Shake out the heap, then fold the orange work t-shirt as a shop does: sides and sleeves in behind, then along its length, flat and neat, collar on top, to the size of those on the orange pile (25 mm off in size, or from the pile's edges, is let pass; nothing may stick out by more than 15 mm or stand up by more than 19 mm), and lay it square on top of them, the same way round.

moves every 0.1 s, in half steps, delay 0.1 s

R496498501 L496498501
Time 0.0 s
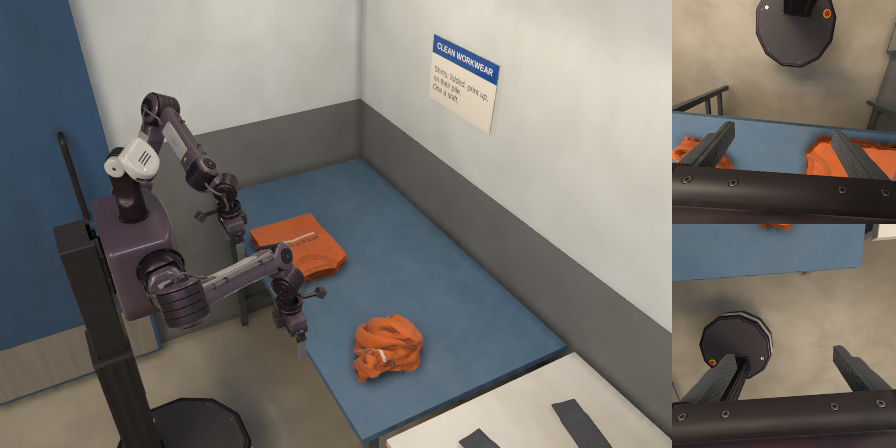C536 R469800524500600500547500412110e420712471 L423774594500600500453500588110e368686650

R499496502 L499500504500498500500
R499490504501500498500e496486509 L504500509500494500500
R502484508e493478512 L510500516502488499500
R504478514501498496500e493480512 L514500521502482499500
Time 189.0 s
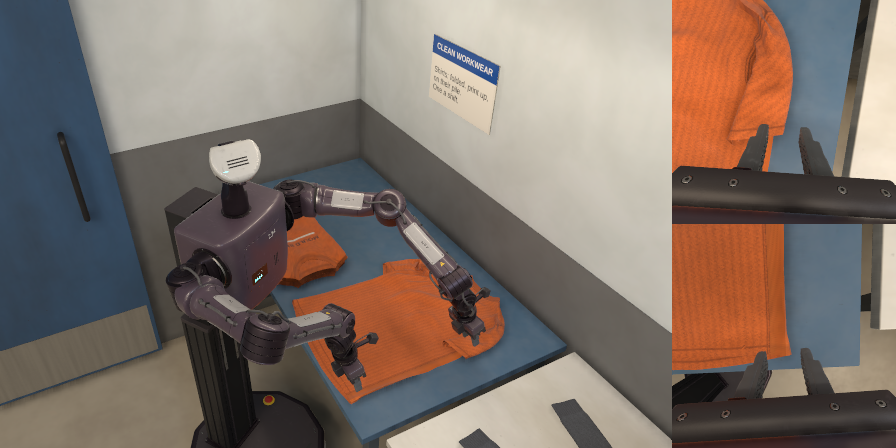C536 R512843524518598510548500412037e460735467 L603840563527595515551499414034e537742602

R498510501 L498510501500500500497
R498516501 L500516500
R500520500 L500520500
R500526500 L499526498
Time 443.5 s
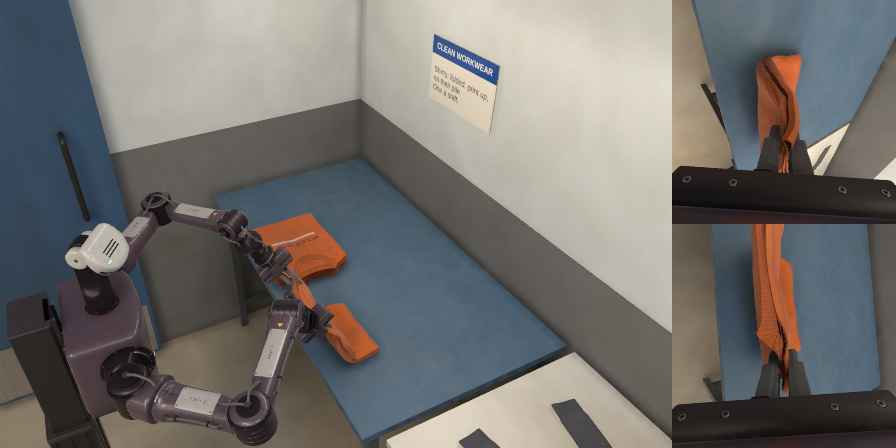C536 R493814554534576556571440537008e454767442 L469814600565576495572440536008e356764636

R510460508495500512500 L512462505495500512500
R507472504496500507500 L507472504496500509500
R505480503497500505500 L505480503498500507500
hold
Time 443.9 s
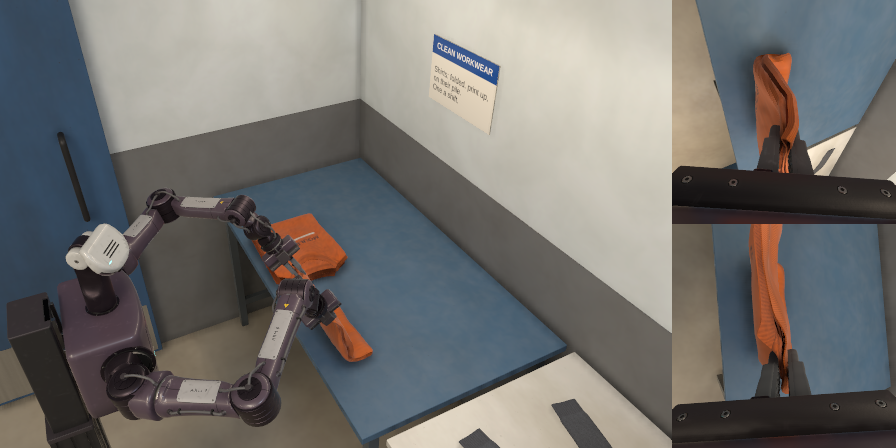C536 R495807555528580552576448539008e455762449 L472807602559580492576448538008e362760633

R498496499499500502500 L498496499
hold
hold
hold
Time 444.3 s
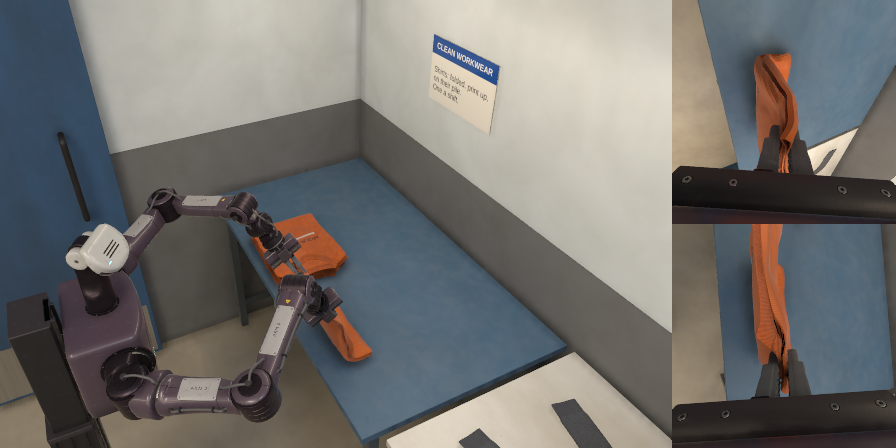C536 R496806556526582551577450540008e455761450 L472806602557582491578450539008e363759632

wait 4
R498494499e501496504 L498494499e504490499
R498484499e501488504 L498484499e504482499
R498474499e501476504 L498472499e504474499
R498464499e502466506 L498464499e506466498
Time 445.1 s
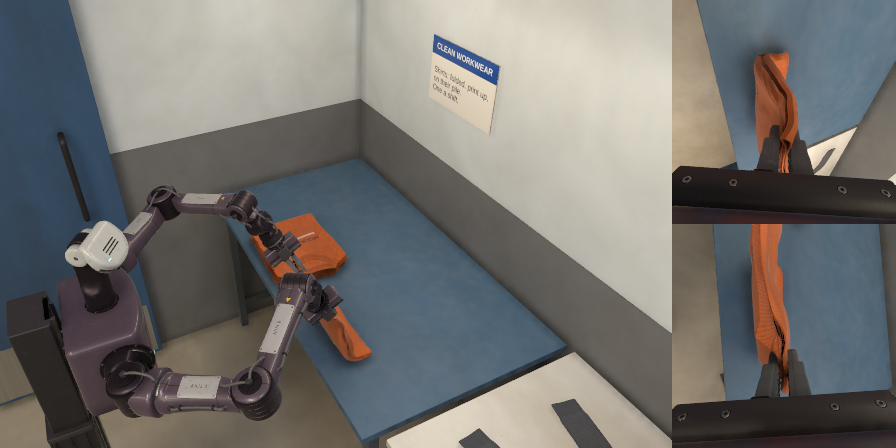C536 R496804556526582552577450540008e456760450 L472804602557581491577450539008e363757632

R498452499e502456506 L498454499e506458498
R498446499e500452506 L498446499e505452497
R498446499e500454506 L498444499e505454497
R498452499e502458506 L498452499e505458497
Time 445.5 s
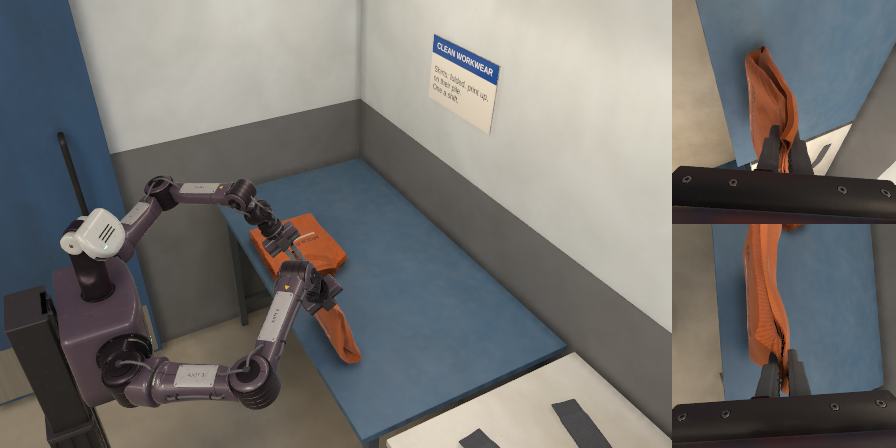C536 R496793556526582552577450540008e455750450 L472793602557581491577450539008e363748632

R498456499e502460506 L498458499e506460498
R498458499e501460504 L498458499e504460499
R498458499e501460504 L498458499e504460499
R497456497e501460504 L498458499e504460499
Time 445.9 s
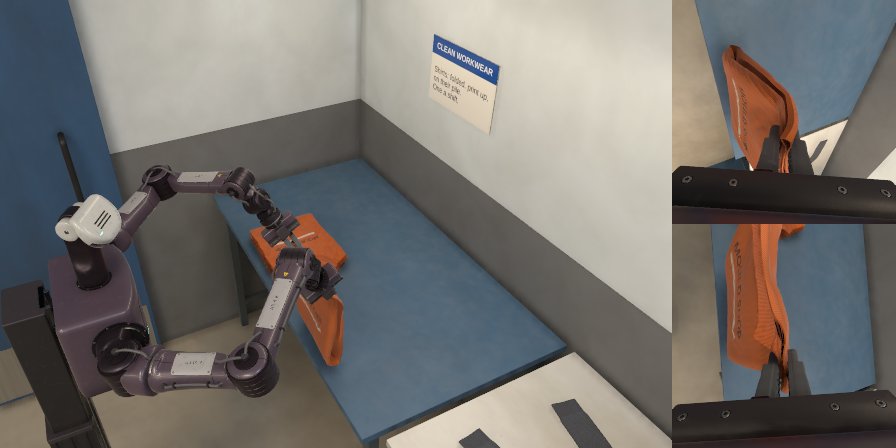C536 R496783556526582552577450540008e455741450 L472783602557582491578450539008e363738632

R497454497e501458504 L498454499e505458497
R498458499e502460506 L498458499e506460498
R498458499e502460506 L498458499e506460498
R498456499e502458506 L498456499e504458499
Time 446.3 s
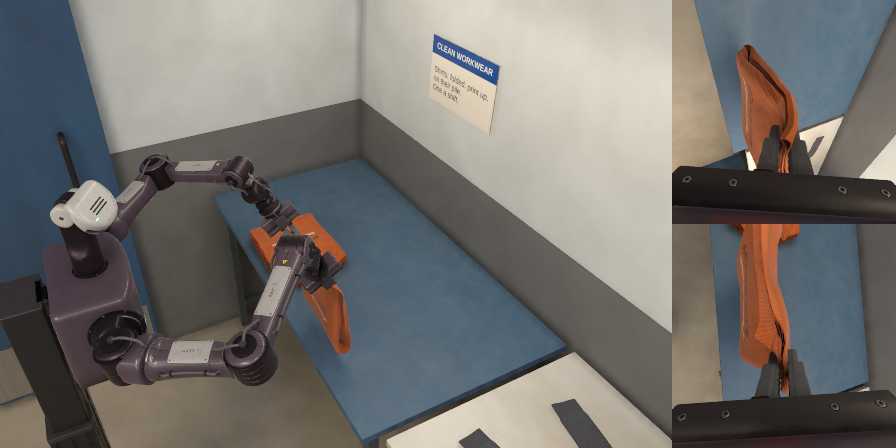C536 R496774556526582552577450540008e455731450 L472774602557582491578450539008e363729632

R498454499e502456506 L496454499e504456499
R498454499e502456506 L496454499e503456497
R496458499e502460506 L498458499e505460497
R498468499e501466504 L498468499e506466498
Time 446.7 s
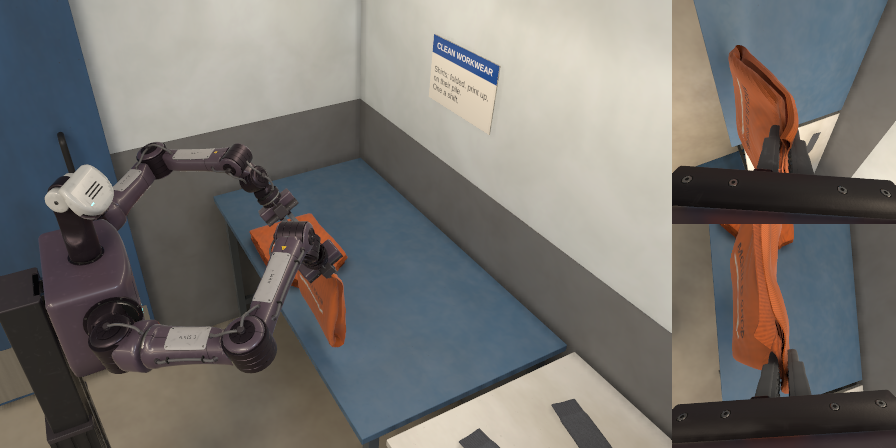C536 R496764556526582552577450540008e455722450 L472764602557581491577450539008e363719632

R498480499e501476504 L498480499e506476498
Re501490504 L498490499e506490498
L498496499e506500498
R498496499 Le506502498
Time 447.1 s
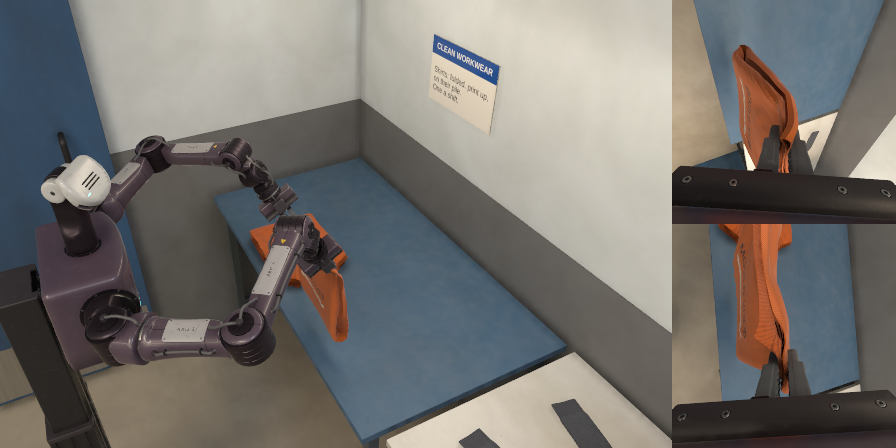C536 R496761556526582551577450540008e455716450 L472761602557582491578450539008e363713632

hold
hold
hold
hold
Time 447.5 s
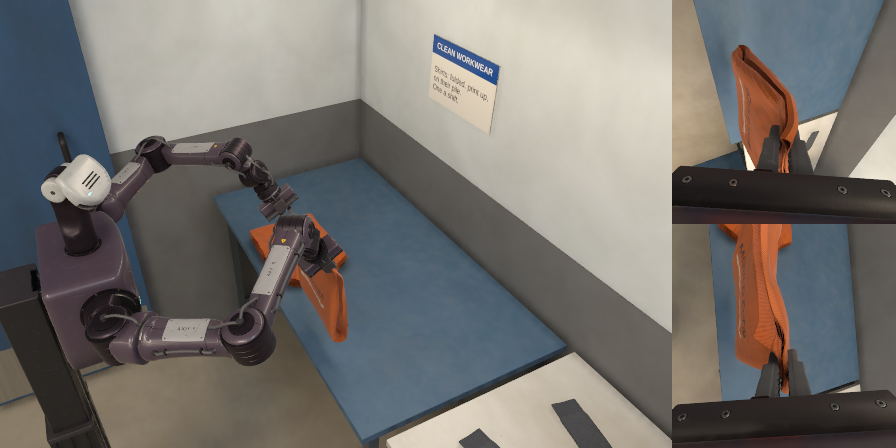C536 R496761556526582551577450540008e456716450 L472761602557582491578450539008e363714632

hold
R491498498500504500500 L496498501498502501500
R484498500501506502500 L494498502499506502500
R475496500499508502500 L491498504499508502500
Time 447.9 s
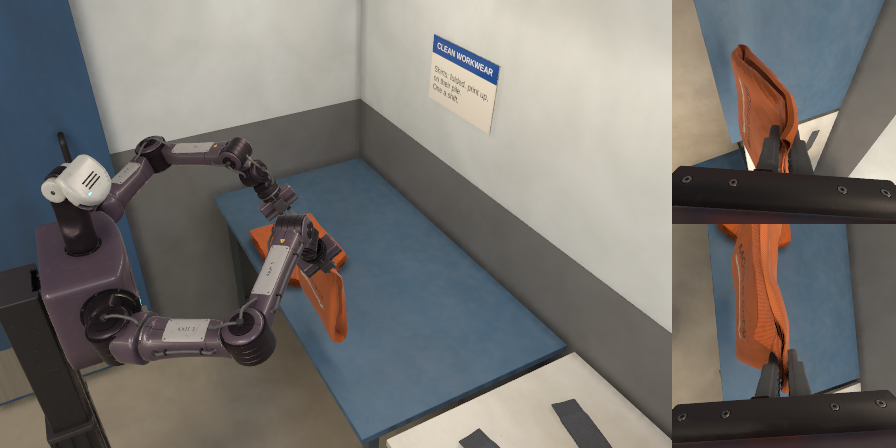C536 R495761556527582551578450539008e455716450 L472761602557582490578450538008e363714632

R469496502499512502500 L487496507499510502500
R461498502499514504500 L486496510499514502500
R457498503499516504500 L486496510499516504500
R457496503499516504500 L486498510499516504500
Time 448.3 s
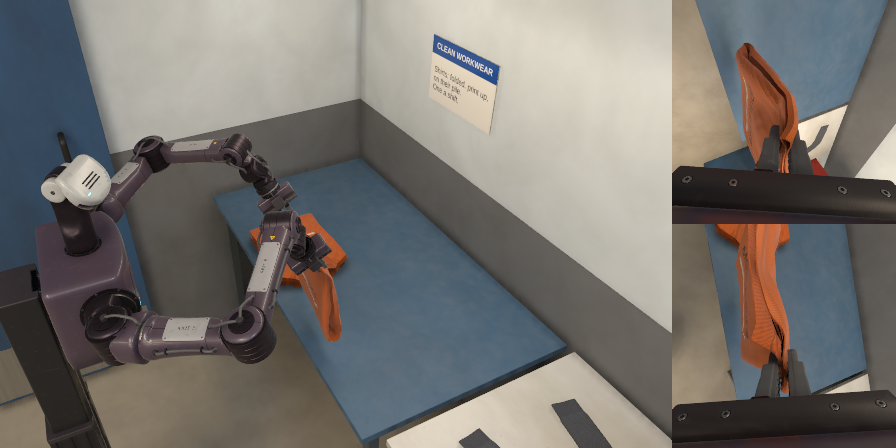C536 R488761556530583548582452531008e456715451 L470761604554583484582452531008e361714633

R459498502499516504500e498482517 L486498510499518504500
R457498501500518506500e496472517 L486498510500518506500
R457496501500518506500e495468520 L486498508500516506500
R457498501499516504500e493464520 L486498508499516504500
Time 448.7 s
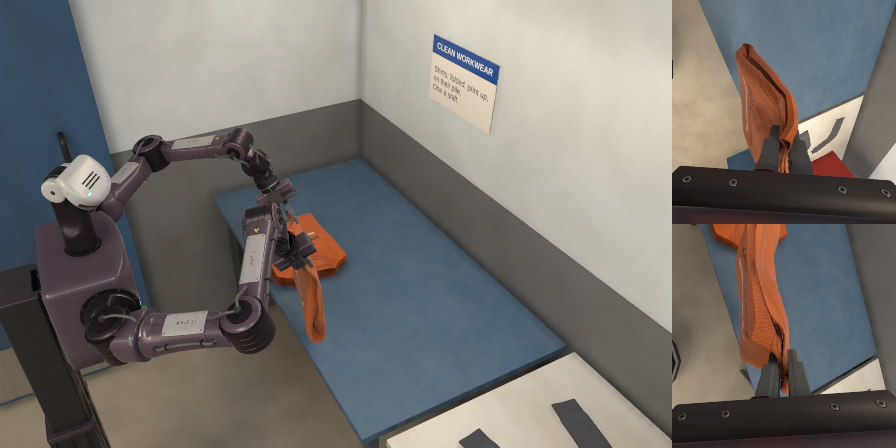C536 R479760557533584543587455520008e455712454 L468760607548585477588456520008e361713633

R457500501499516504500e491464523 L484498510499516504500
R457498501499518504500e490464525 L486496510499516504500
R457498501500518506500e489464528 L486498510499518504500
R457498501500516506500e487464528 L486498508499516504500e512484491
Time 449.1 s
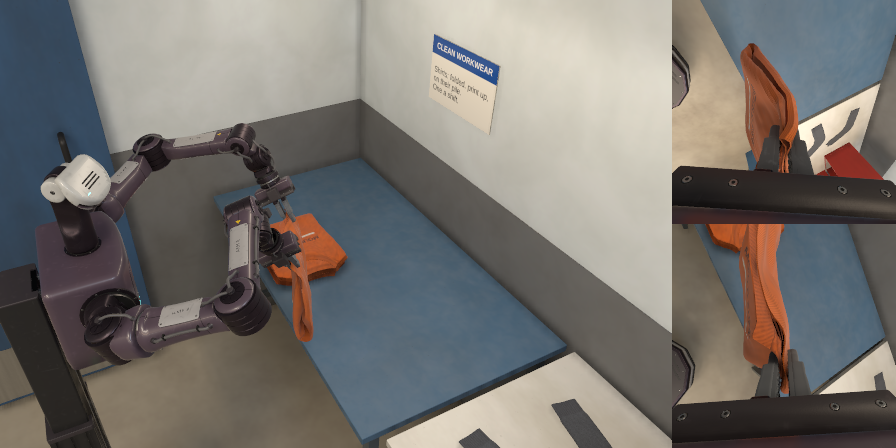C536 R470760558536585538590458509008e453703458 L465761609542586470591459509008e361712632

R457498503499516504500e485464529 L485496506499516504500e512480489
R455498503499516504500e483464529 L484496502499516504500e513482488
R455496503502516506500e482466527 L485496498501516504500e512484489
R455498503502516506500e482466527 L485498498501516504500e512482489
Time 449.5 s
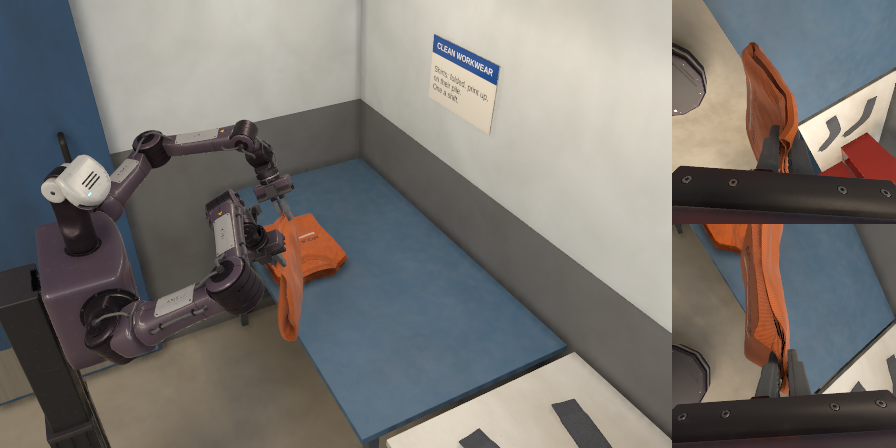C536 R461760559537587533592462497008e449695464 L462760611535587465592462498008e362709631

R457498503502516506500e478466528 L483500498501516504500e513482488
R457498503502516508500e476468527 L483498498501518504500e513484488
R455498503502516508500e474468527 L484498496501518504500e515484486
R455498503502516506500e473468530 L484498496501516504500e515482486
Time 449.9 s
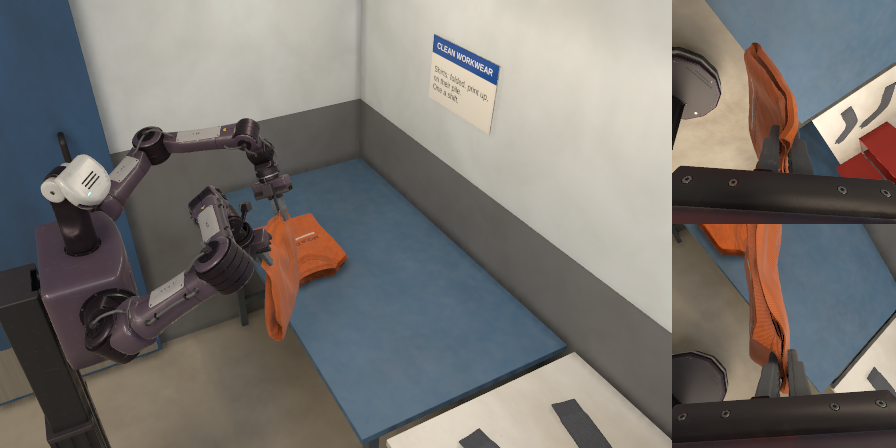C536 R451760561537588530593466485008e444687469 L459760611528588461592464486008e363705629

R455498503502516506500e473470530 L484498496501516504500e514484484
R455500503502516506500e472474528 L484498496501516502500e514482484
R455500503502516506500e478484528 L483498498501516504500e514480484
R455498503502516506500 L483498496503516503500e518480481
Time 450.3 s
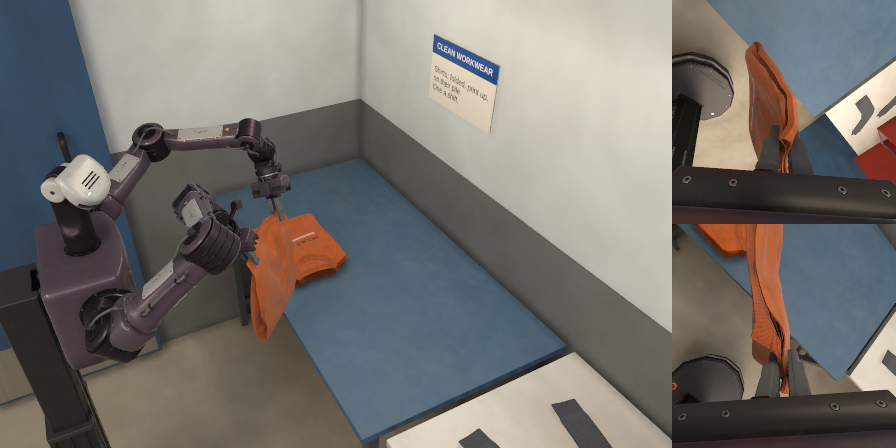C536 R442761562537589526592470474008e438679475 L456760611522588458591466475008e365701627

R457498503502516506500 L484498496503516503500e518482481
R461498502502516506500e479488524 L486498495501516502500e518484481
R466498503502514506500e474480519 L489496497501514502500e516484483
R473498501501510504500e481488515 L489498497501510502500e515488486
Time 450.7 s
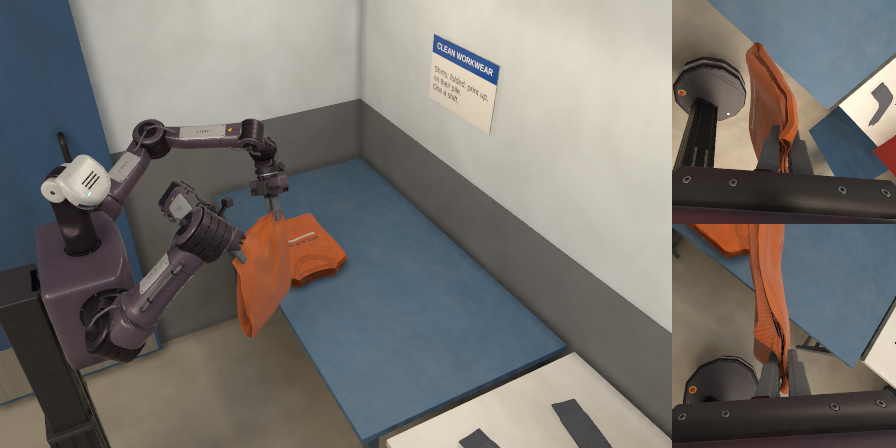C536 R433761564536591522589474463008e433677481 L453760612515589457588468464008e366697624

R483498498502506501500 L491498496501506502500
R491498498
R497498497
hold
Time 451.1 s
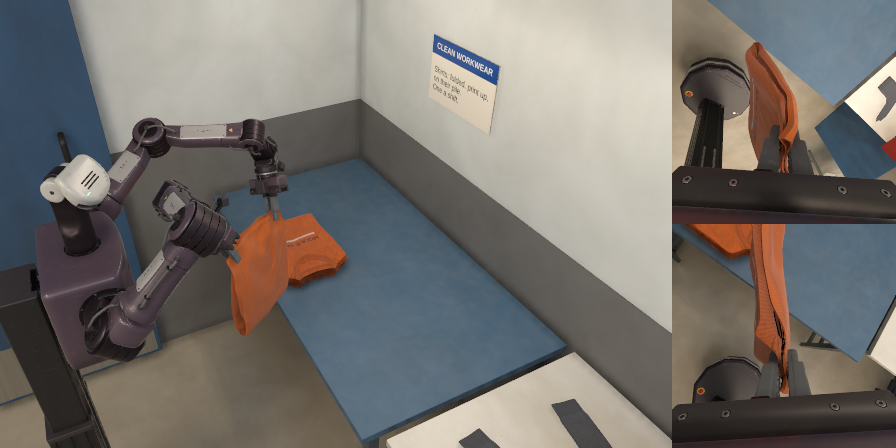C536 R430760564535591522588476459008e431675483 L452760612512589456586469461008e367695622

R499498496500502500500
hold
R497498497
hold
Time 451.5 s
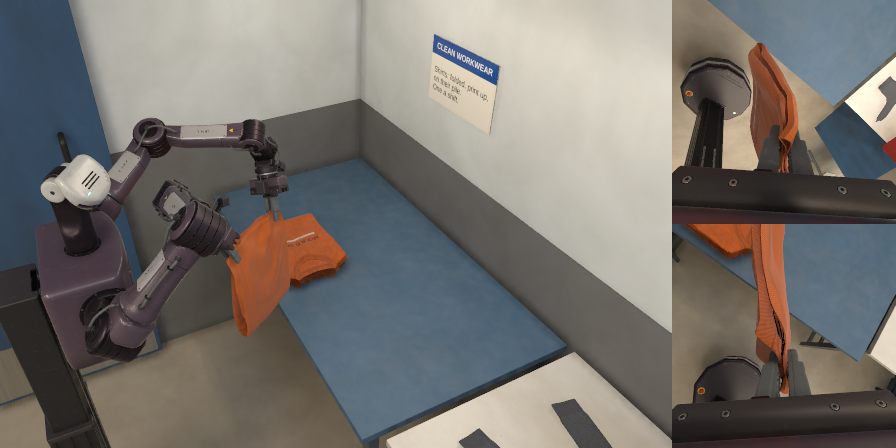C536 R430760564535591521588476459008e431675483 L452760612512589456586469461008e367695622

L497498495
R500498494 L498498492
hold
hold
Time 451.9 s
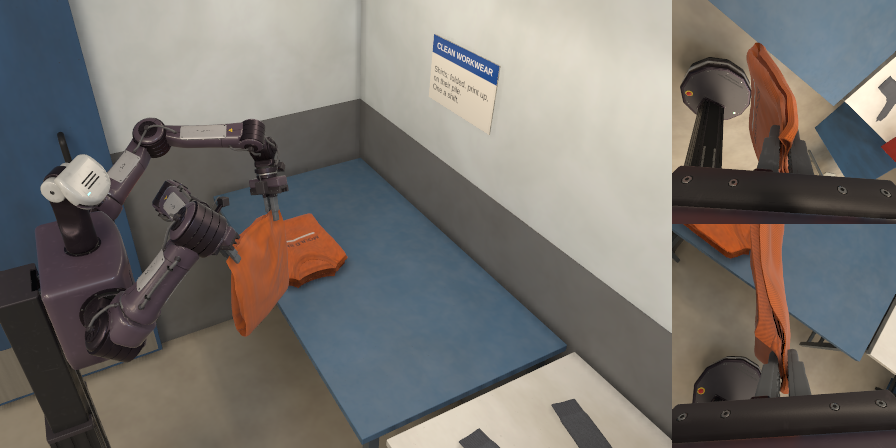C536 R430760564535591521588475459008e431675483 L452760611512589456586469461008e367695623

hold
hold
hold
hold
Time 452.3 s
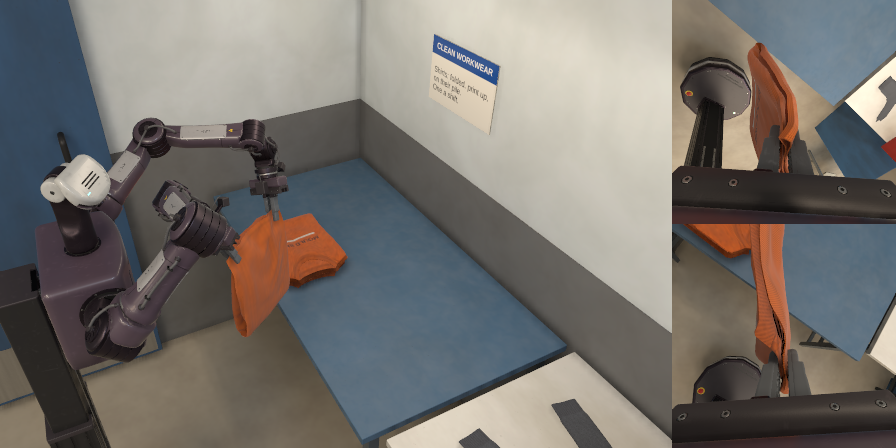C536 R430760564535591521588475459008e431675483 L452760611512589456587469461008e367695623

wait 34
B500502499
B500506497
B501510495
B502515493
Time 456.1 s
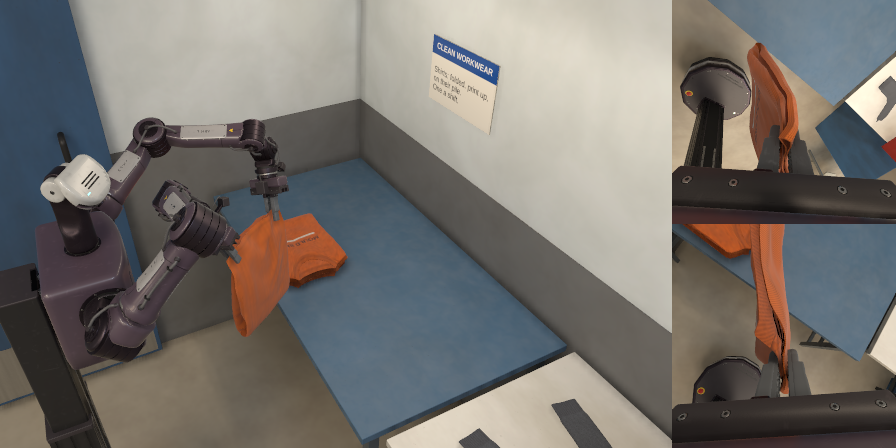C536 R430760564536591521588476458008e430675484 L452760611512589456586469460008e367695623

B502519490
B502523488
B502527486
B503531484
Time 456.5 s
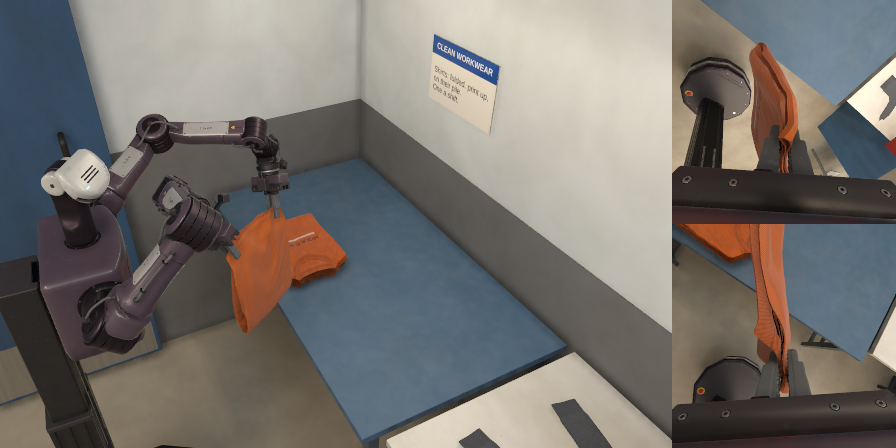C536 R429760569536591520586476456008e427675489 L452760616511589456585469458008e368695630

B503535482
B504538481
B504541479
B504545477
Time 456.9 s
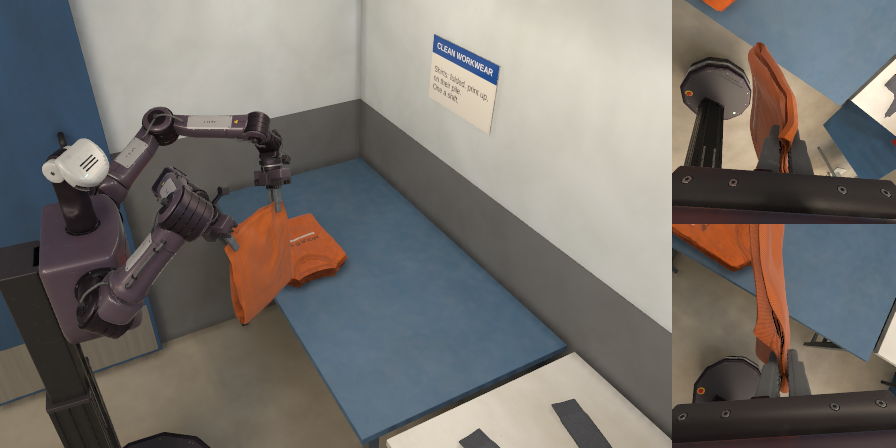C536 R426760579537591518584476451008e420675499 L453760624508589456583469453008e369695643

B505548476
B505550475
B505552473
B506555472
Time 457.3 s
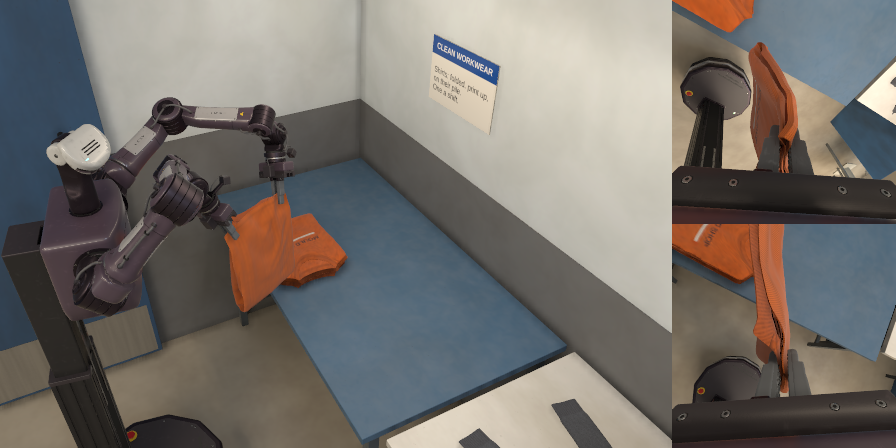C536 R425760591538591516580476446008e413675513 L454760634505589455580469448008e372695661

B506556471
B506558470
B507559470
B507560469
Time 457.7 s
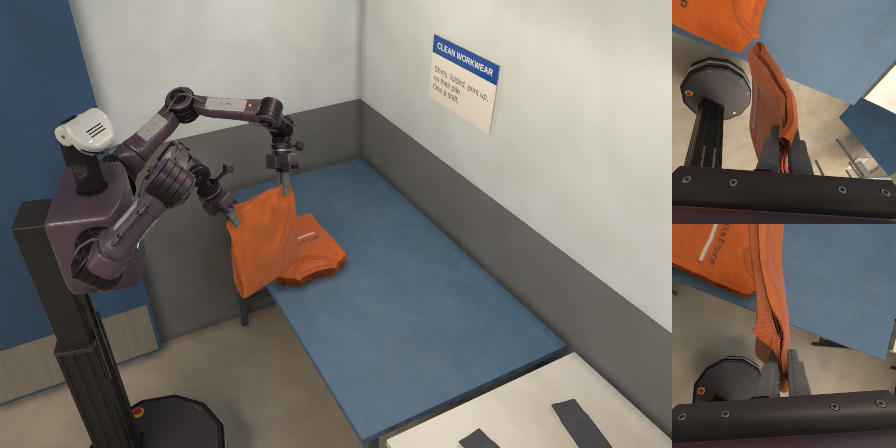C536 R424760609540591512575476438008e405675530 L457760649501589455574469440008e378695681

B506561469
B506561469
L495498497 B507561469
B507560469
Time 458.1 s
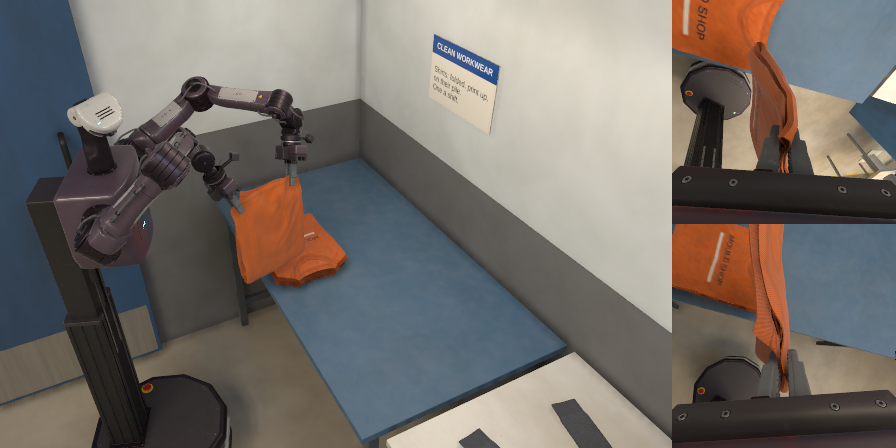C536 R425761627541591508568476431008e398675550 L462760663496589455568469433008e386695703

B506559469
B506559470
B506558471
B506556472
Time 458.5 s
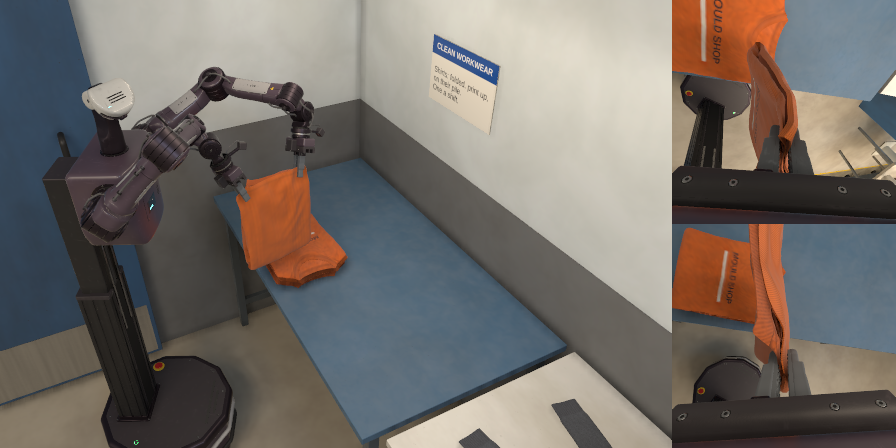C536 R427760643541591504561476425008e393675570 L467760677492589455561469427008e396695723

B506553472
B506552473
B505549475
B504546476
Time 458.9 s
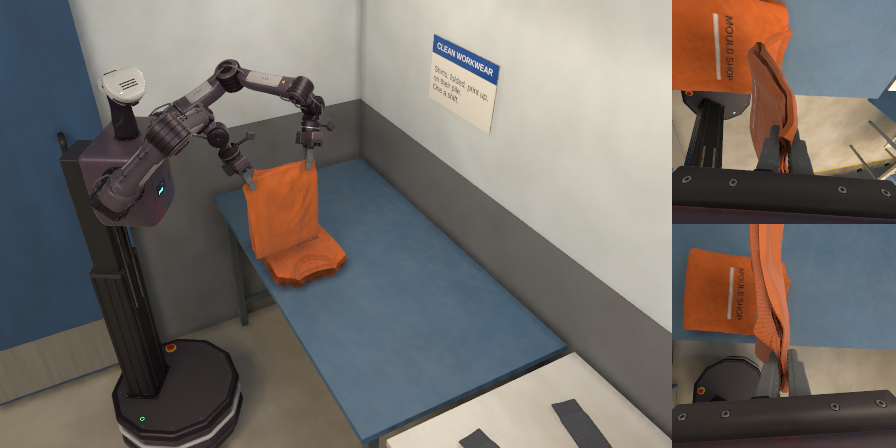C536 R431760659541591500555475420008e391675588 L474760689488589456555469422008e407695741

B504543478
B504541480
B504537481
B503533483
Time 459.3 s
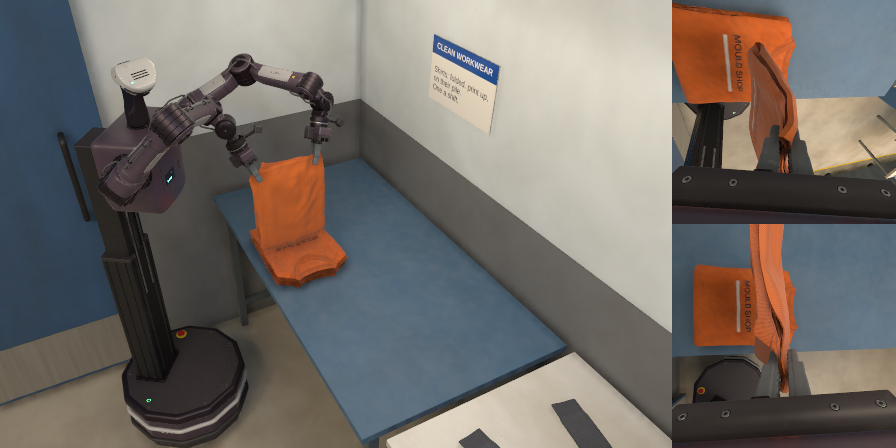C536 R435760671541591498549476416008e390675603 L480760698485589457549469419008e417695755

B503529485
B502526487
B502522489
B501517491
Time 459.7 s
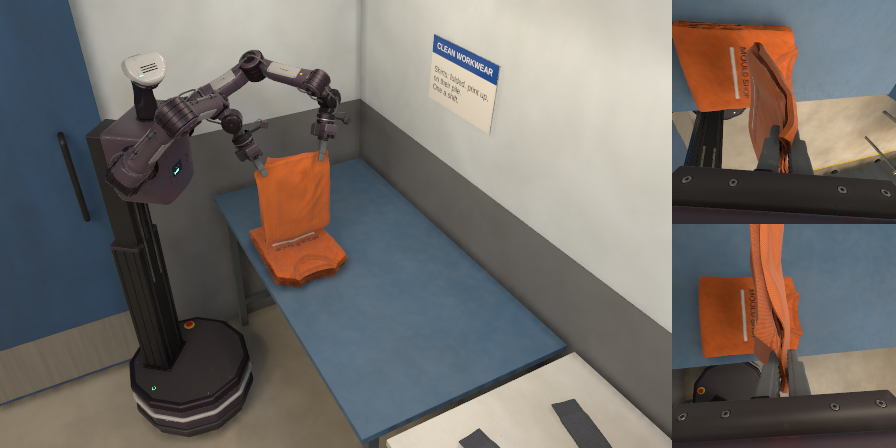C536 R438761679541591496545476414008e390675614 L484760703483589458545469416008e424695763

B501513493
B501509495
hold
hold
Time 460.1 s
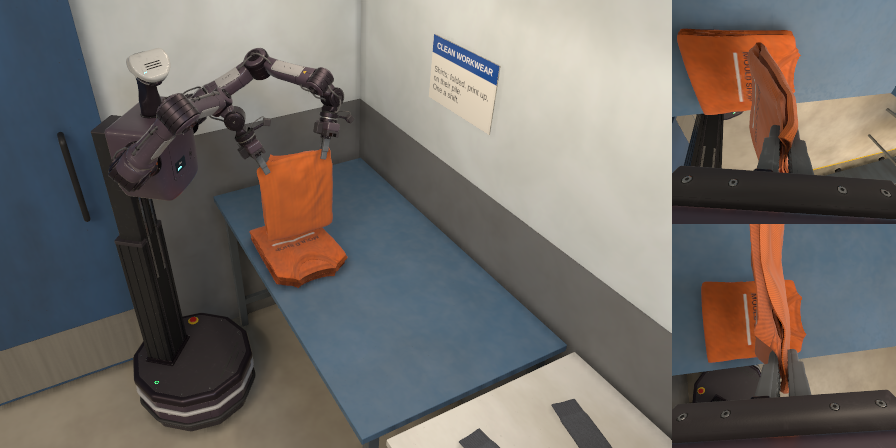C536 R440760683541591495543475413008e390675618 L486760706482589458543469415008e427695767

hold
hold
hold
hold
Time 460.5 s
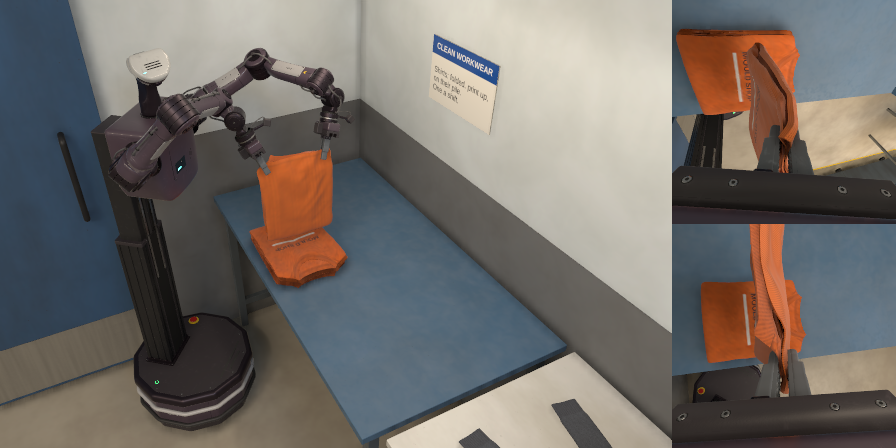C536 R440760682541591495543476413008e390675619 L486760705482589458543469415008e427695767

hold
hold
hold
hold
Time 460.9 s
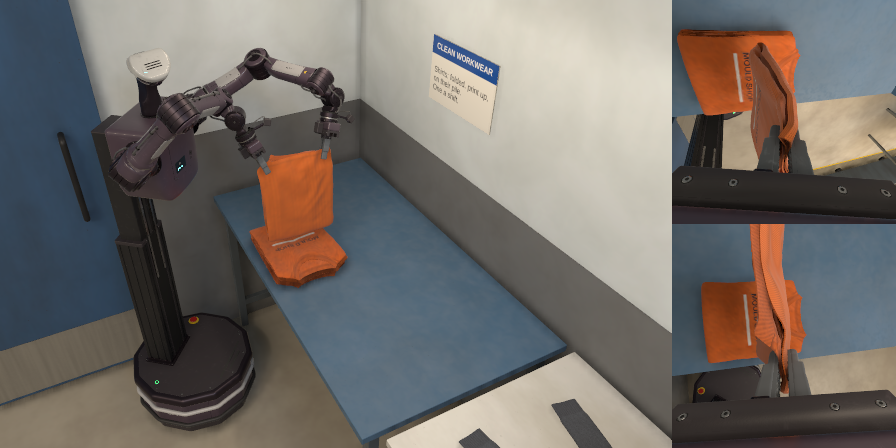C536 R440760683541591495543475413008e390675619 L486760706482589458543469415008e427695768

hold
hold
R493498506 L493498506
R490500511502500501500 L488500511502500499500
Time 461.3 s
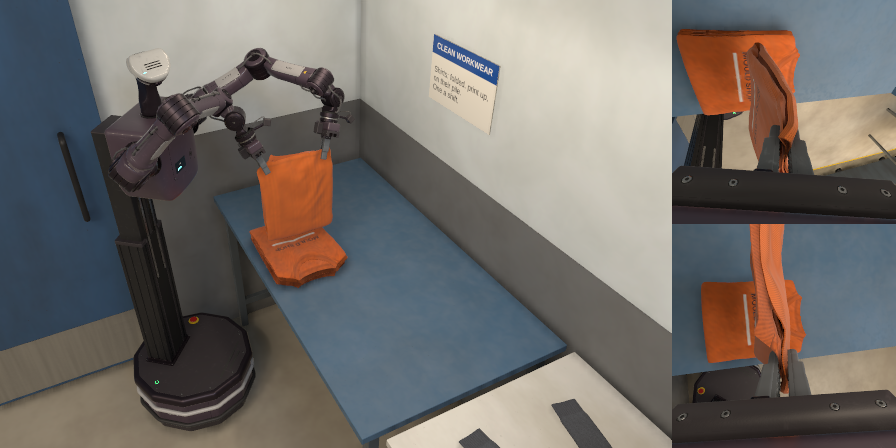C536 R440760682541591495543476413008e390675619 L486760706482589458543469415008e427695767

R486500518504500501500 L484500519504500501500
R481498523504500501500 L479498524
R477500529505500503500 L477498529505500503500
R474500534507500502500 L476500533505500503500e488488509
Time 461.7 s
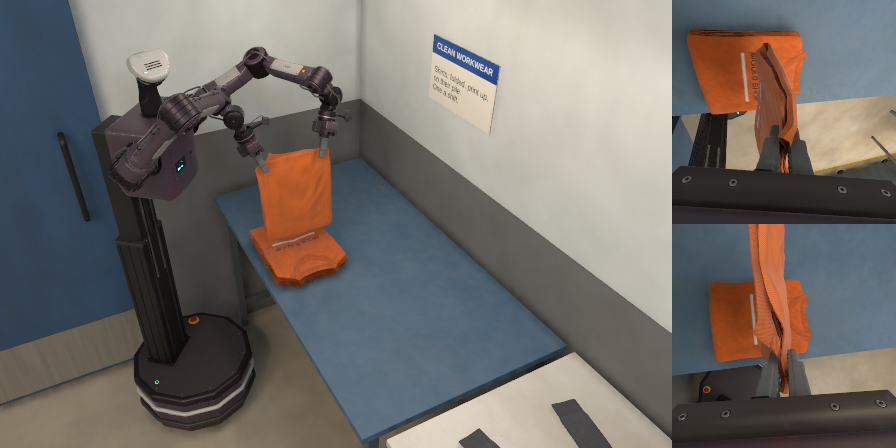C536 R437761687540592497543478413008e391675621 L484760710482590460543471415008e426695771

R476500533507500502500 L476502533505502503500e484484510
R476500533507500502500 L474500536507502502500
R474500534507500502500 L474500534507500502500
R474500534507500504500 L474500534507500502500
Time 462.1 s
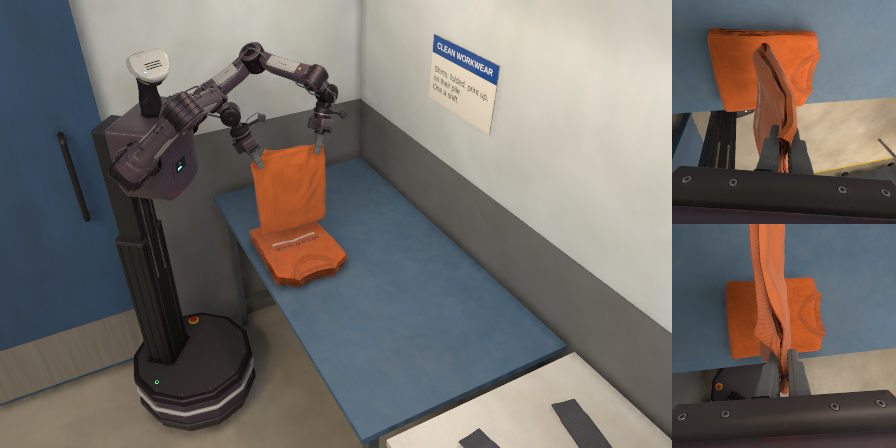C536 R432761694538592501544483412008e392676624 L479761718480591464544475414008e422692775

R476500533507500504500 L474500536507500502500
R476500533507500502500 L474500536507500502500
R476500533507500502500 L474500534505500503500
R474500534507498502500e503500518 L474500534505500503500e485488506
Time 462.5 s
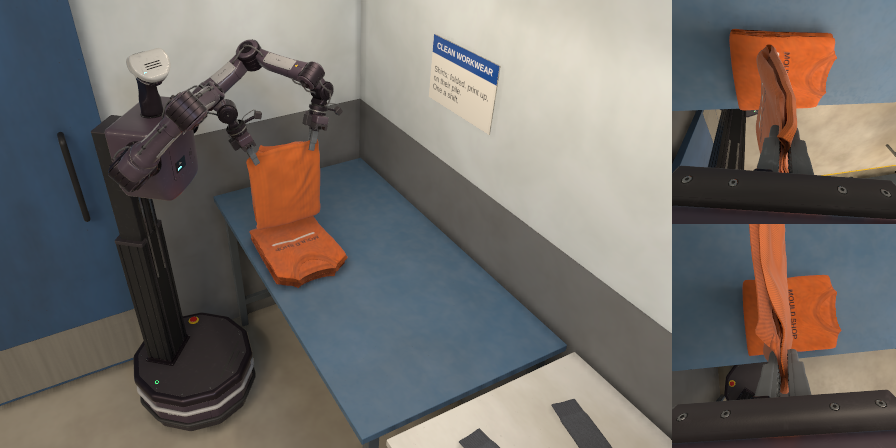C536 R427762702536593505545488411008e394677628 L474761726479592468545480413008e418691780

R476500535507500504500 L476500535507502502500e484478500
R476498535507500504500 L477498537507502502500e487482497
R476498535509500504500 L476498535507500504500
R478498535509500504500e524524512 L476498535507500504500
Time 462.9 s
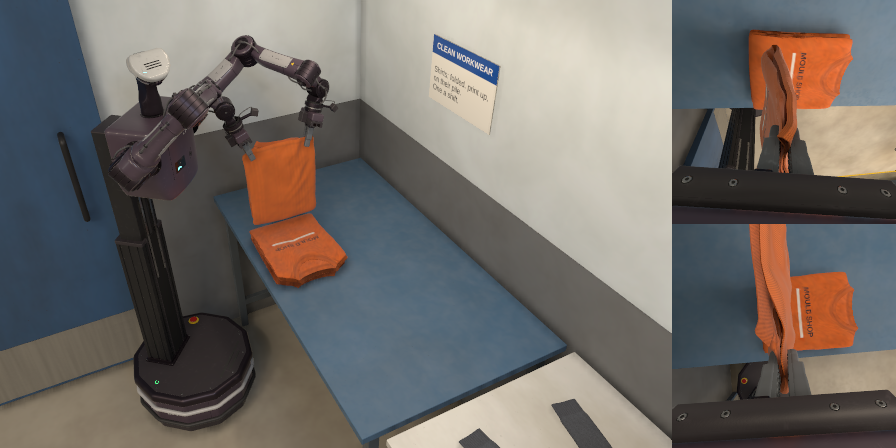C536 R423762711533594510546494411008e394677632 L469762735477593471545484412008e414688783

R481498532509500504500e534536512 L479498532507500504500
R482498527507500504500e530538513 L482498527507500502500
R487498520505500503500e521530511 L487498520
R489498513504500501500e515520509 L489498513504500501500
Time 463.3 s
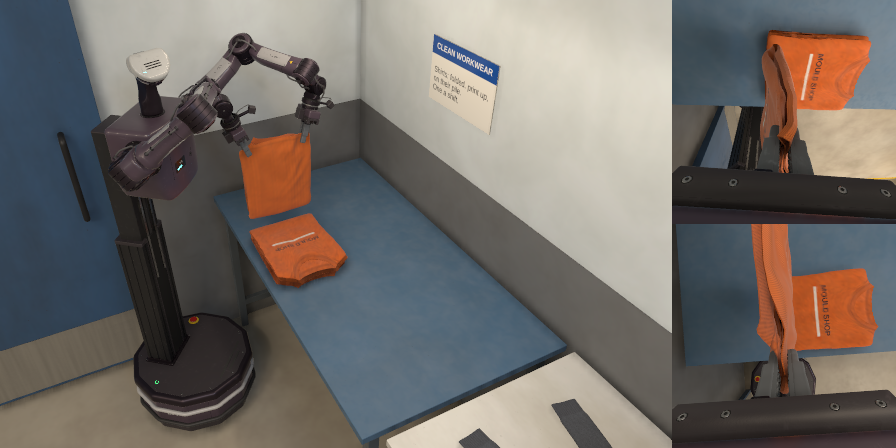C536 R419762718530594516546500411008e399683634 L465762742474593476546489412008e411687784

R491498506e510512506 L491498506
L494498500
hold
hold
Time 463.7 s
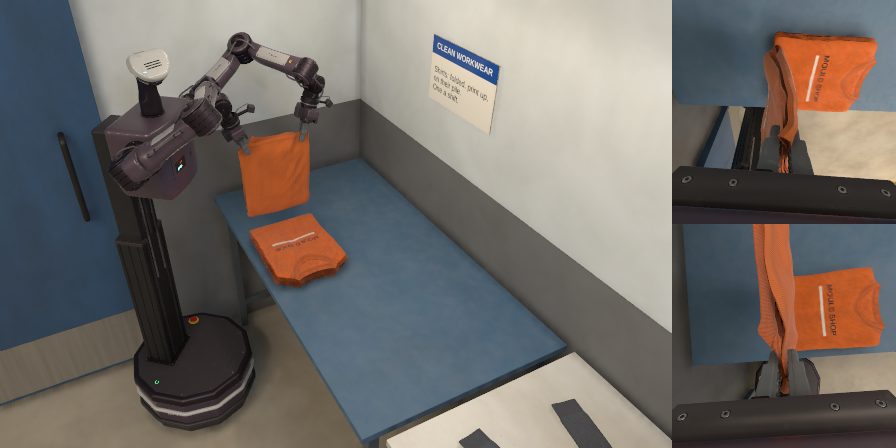C536 R418762720530594517546502411008e401685636 L464762744474594477546491412008e411686785

hold
hold
hold
hold
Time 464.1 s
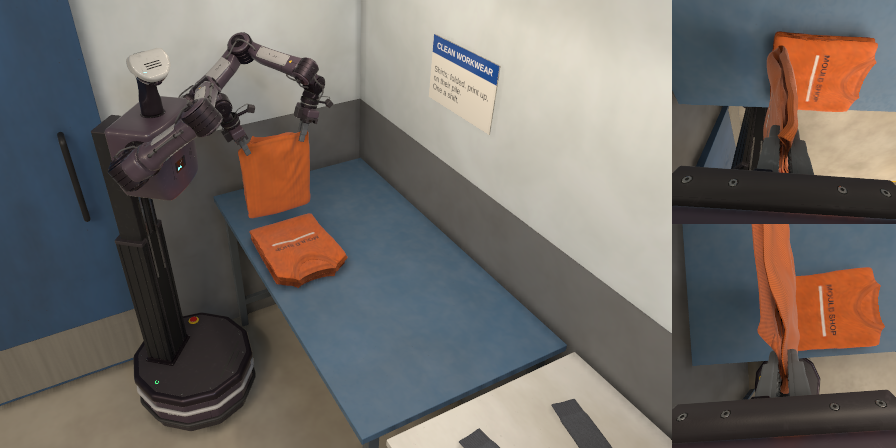C536 R418762720530594517546502411008e401686636 L464762744474594477546491412008e411686785

hold
hold
hold
hold
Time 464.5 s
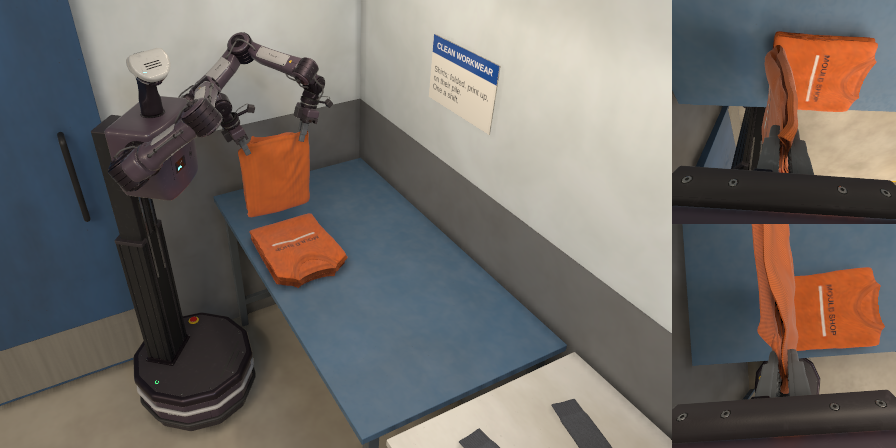C536 R418762720530594517546502411008e401685635 L464762744474594477546491412008e411686785

hold
R496504499e501508502 L496504499e506508492
R496520499e501524502 L496520499e506522492
R497536497e502538499 L498534499e506536492
R497542497e502544499 L497542497e507542494
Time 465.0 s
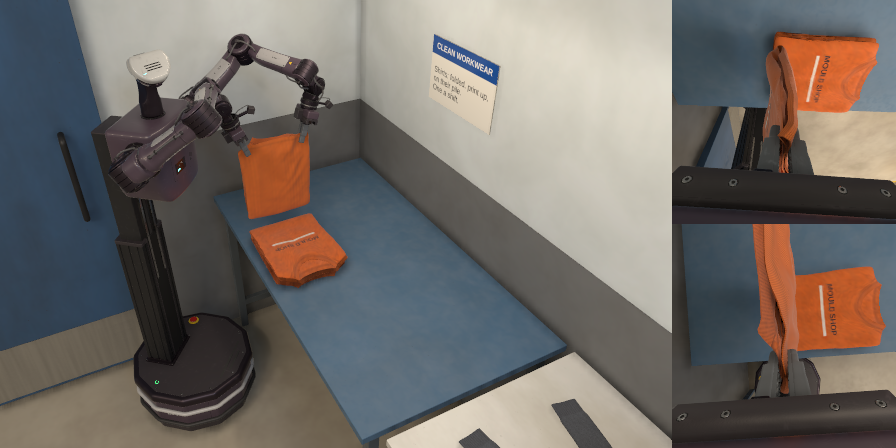C536 R418764720530594517546502411008e401688636 L464764744474594477546491412008e411689785

R498542499e502544501 L497542497e507542494
R498534499e501540502 L496534499e504538493
R498518499e500528500 L496518499e504524491
R495504497
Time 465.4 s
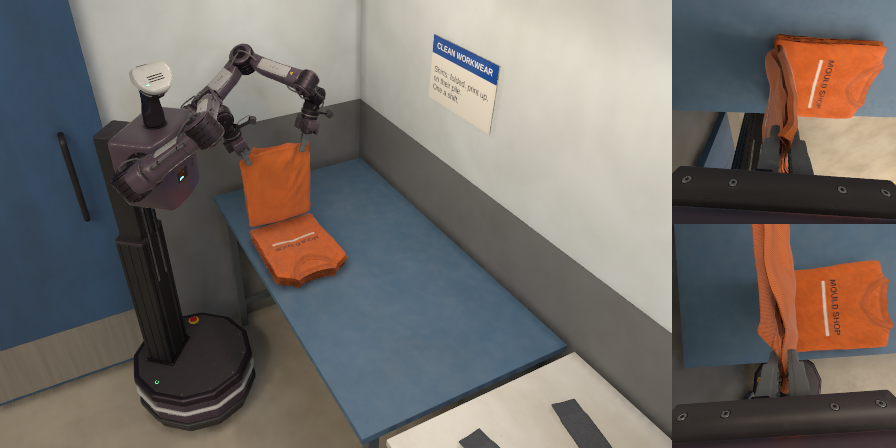C536 R418773720530594517546502411008e401697636 L464773744474594477546491412008e411698785

hold
hold
hold
hold
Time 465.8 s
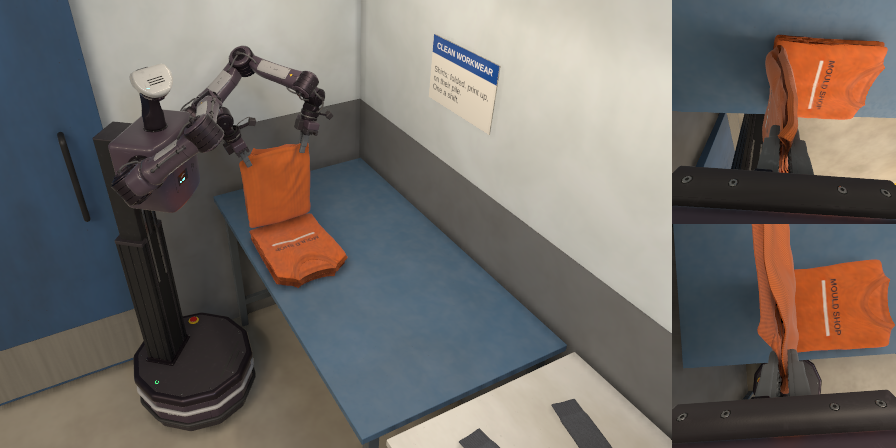C536 R418774720530594517546502411008e401698635 L464774744474594477546491412008e411699785

hold
hold
R498500494 L498500494
R502502491 L499504490
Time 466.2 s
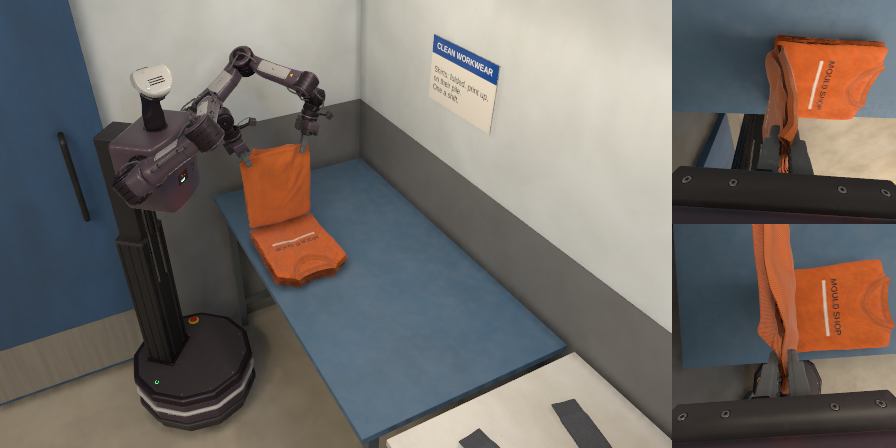C536 R418774720530594517546502411008e401698635 L464774744474594477546491412008e411699785

R505506486e500500492 L503508487
R506510482e496494486 L506510482501502502500
R507512480e494490483 L509512477
R510514475e495496483 L510512475
